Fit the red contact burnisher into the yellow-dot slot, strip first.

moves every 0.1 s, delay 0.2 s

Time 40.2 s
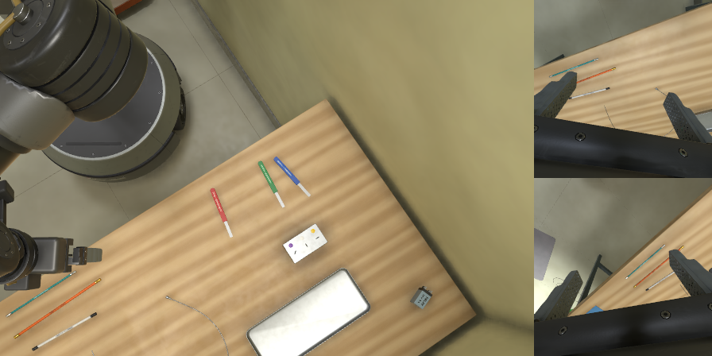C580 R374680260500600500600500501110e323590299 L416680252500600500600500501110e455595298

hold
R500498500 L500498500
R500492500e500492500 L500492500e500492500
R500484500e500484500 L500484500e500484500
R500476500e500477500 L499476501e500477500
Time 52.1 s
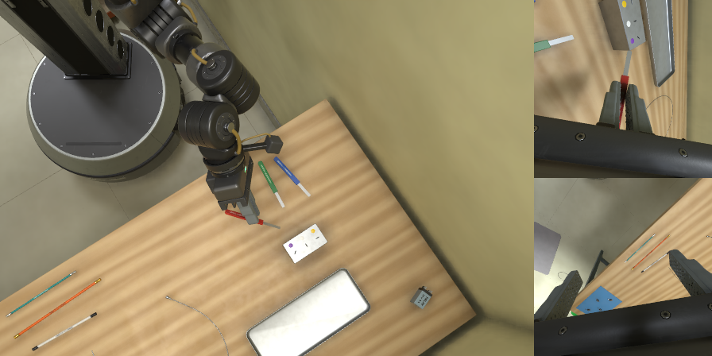C580 R374650260500600500600500501110e323561298 L493708269531573438502435424009e447696360

L526491494480462529500e480499474
L526492494479463529500e482498475
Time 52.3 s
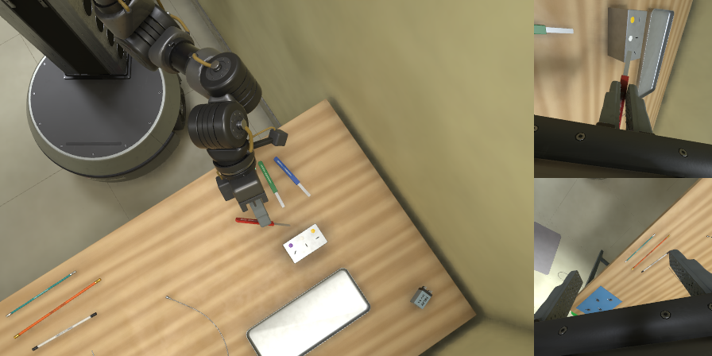C580 R374650260500600500600500501110e323561298 L498706267533571438533430437009e443696354

L526493493479463529500e484496475
L527494494479464529500
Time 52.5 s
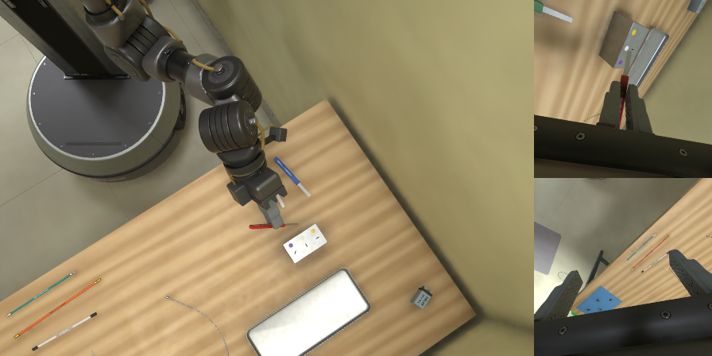C580 R374650260500600500600500501110e323561298 L503705266534569437560432458009e438696348

L527495494478464529500
L526496494478465529500
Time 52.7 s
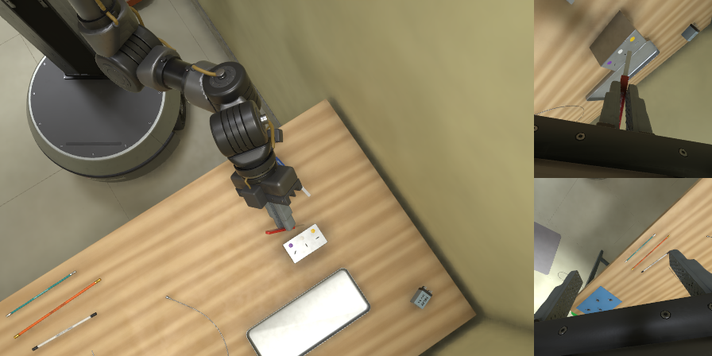C580 R374650260500600500600500501110e323561298 L508704264536567436580442485009e435695343

L524498495480469526500
L520499496483474523500
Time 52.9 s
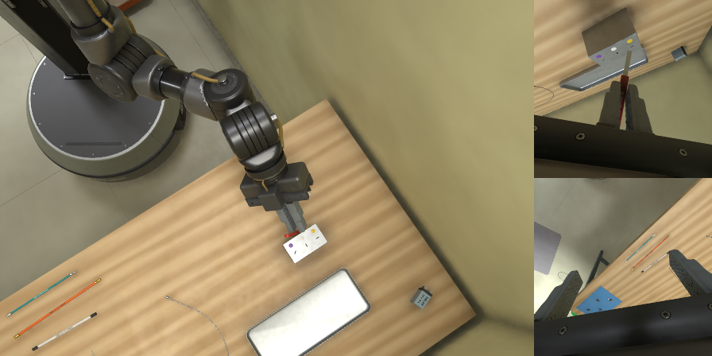C580 R374650260500600500600500501110e323561298 L513703263538565435591460513009e433693337

L516501497487480517500
L511501497490485513500
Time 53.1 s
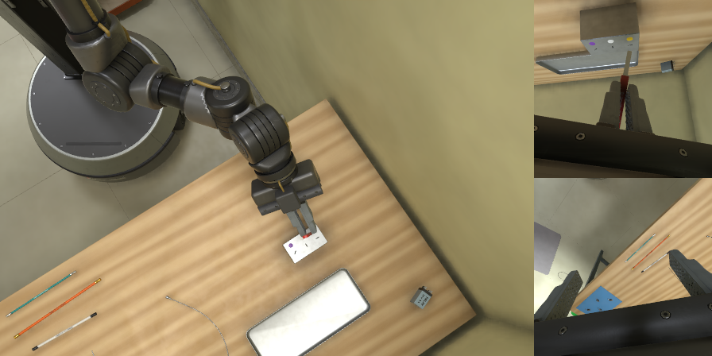C580 R374650260500600500600500501110e323561298 L518703262540563434591479535009e431691332

L507502499494491507500
L503502500496495504500
